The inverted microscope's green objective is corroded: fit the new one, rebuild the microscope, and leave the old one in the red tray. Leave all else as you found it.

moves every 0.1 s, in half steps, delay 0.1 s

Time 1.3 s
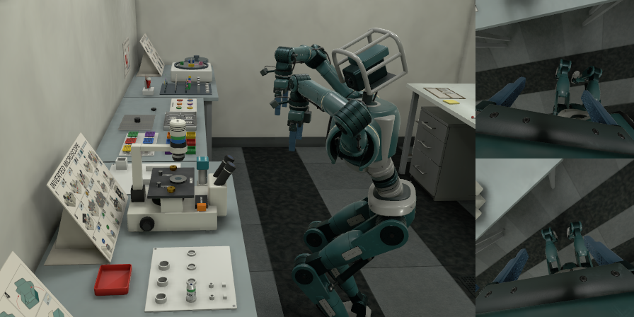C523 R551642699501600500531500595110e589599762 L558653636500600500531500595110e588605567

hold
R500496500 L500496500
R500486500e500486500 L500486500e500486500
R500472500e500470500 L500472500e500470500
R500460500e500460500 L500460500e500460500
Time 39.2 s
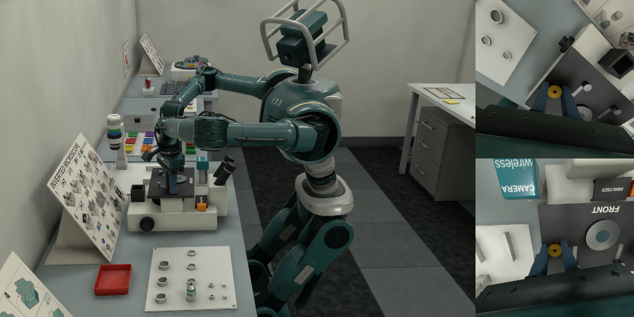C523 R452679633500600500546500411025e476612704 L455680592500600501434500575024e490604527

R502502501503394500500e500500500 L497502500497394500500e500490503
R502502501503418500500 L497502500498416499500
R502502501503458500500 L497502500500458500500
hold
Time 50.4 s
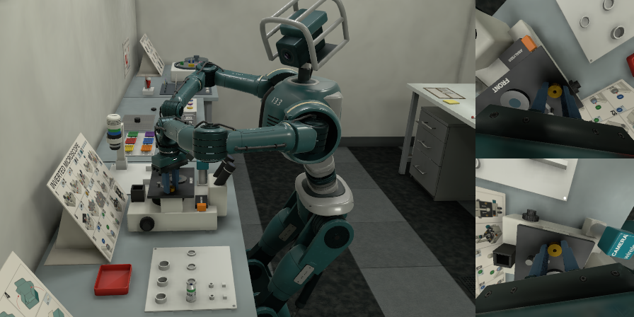C523 R452678633500600500585500553025e476608703 L455679592500600500430500428025e490611525

R502500501500492500500 L498500499500492500500
R502500501500454500500 L498500499500456500500
R502500501502416501500 L498500499500416500500e501494498
R502500501502398501500 L498500499498396499500
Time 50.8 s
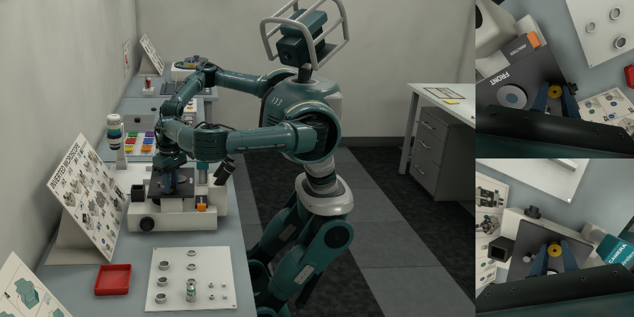C523 R452678633500600500564500577025e476609703 L455679592500600501457501410024e490610525

R502500501502394501500e500502500 L498500499498394499500
R502500501502392501500 L498500499498392499500e499490504
R502500501502392501500 L498500499497392500500
R502500501503392500500 L498500499497392500500
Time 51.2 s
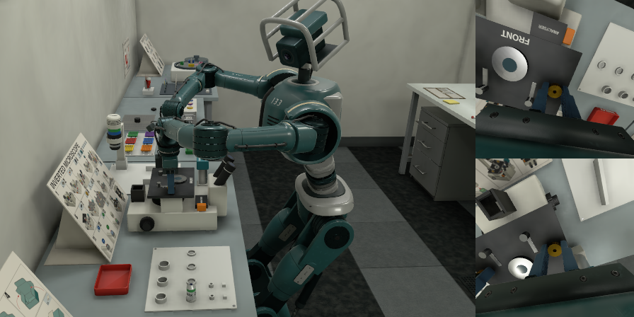C523 R452678633500600500489500599025e476610703 L455679592500600501535500406024e490609526

R502500501503392500500e500498500 L498500499498392499500
R502500501503394500500 L500500500498394499500
R502500501503392500500 L500500500498392499500
R502500501502394501500 L500500500498394499500e498492506
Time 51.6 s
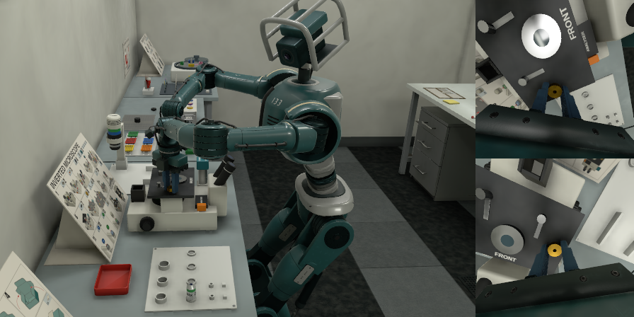C523 R452678633500600500421500561024e476610703 L455679592500600501592501460024e490609525

R502500501502394501500 L498500499498394499500
R502500501502394501500e500500500 L497500500498394499500
R502500501503392502500 L497500500498392499500
R502500501503392502500 L497500500498394499500
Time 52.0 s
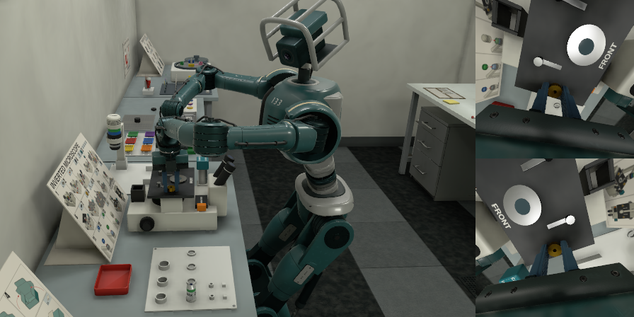C523 R452678633500600500401500486024e476611704 L455679592500600500593500538024e490607526

R502500501502392501500e500500500 L497500500498394499500e499492504
R502500501502392501500 L497500500500392500500
R502502501502392501500 L497500500500392500500
R502502501502394501500e500500500 L497500500500394500500e499490504
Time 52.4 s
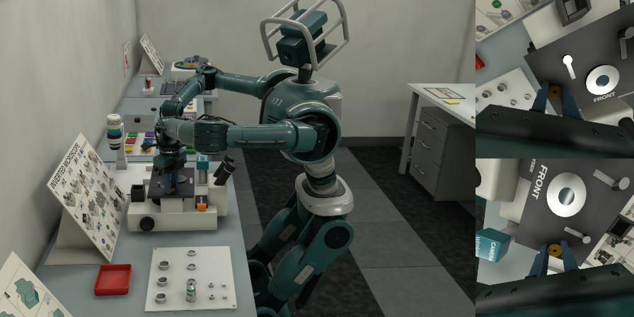C523 R452678633500600500450500414024e476612704 L455679592500600500527500596024e490606526

R502502501502392501500 L497500500500394500500
R502502501502392501500 L497500500498394499500
R502502501500394500500 L497500500498394499500
R502502501500392500500e502500501 L497500500498392499500e499490504
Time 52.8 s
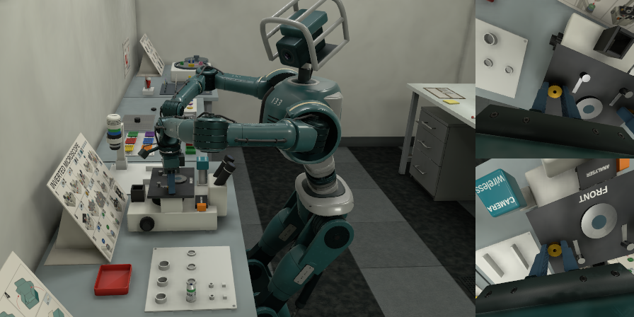C523 R452678633500600500518500402024e476613704 L455679592501600501459500591024e490605527

R502502501502394501500 L497500500497394500500
R502502501502392501500 L497500500497392500500
R502502501503400500500 L497500500498400499500e500492503
R502502501503438500500 L498500499500438500500
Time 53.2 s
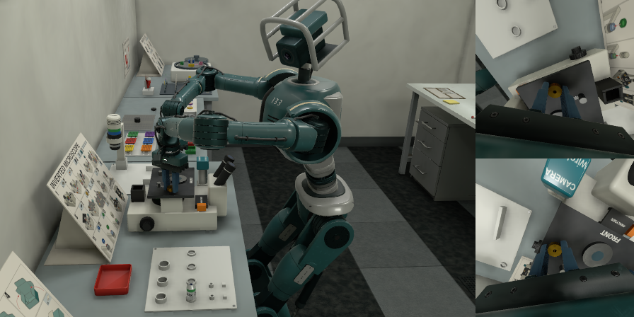C523 R452678633500600500585500447024e476613704 L455679592500600501405500530024e490603527

R502502501501476498500
hold
hold
R502502501500500500510 L498500499500500500510
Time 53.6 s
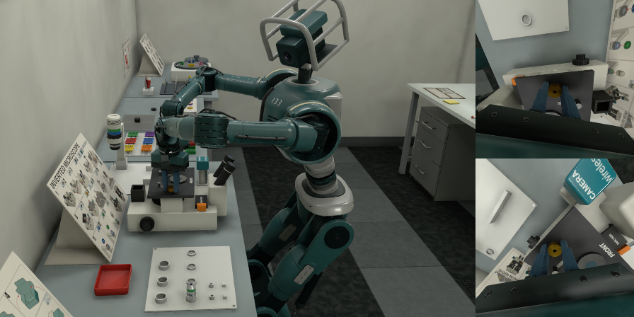C523 R452678633500600500587500451024e476613704 L455679592500600501404500527024e490603527

R502500501500500500509 L498500499500500500509
hold
hold
R497500500500508500500 L499500502500508500500
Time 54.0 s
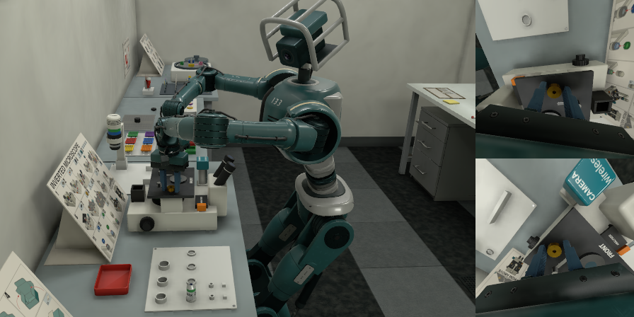C523 R452678633500600500587500451033e476613704 L454679592500600501404500526033e490603527

R498500499500544500500e500490497 L499500502500544500500
R500500500500584500500 L500500500500584500500e499502502
R500498500498602499500 L501500498500602500500
R500498500498606499500 L500500500502606501500
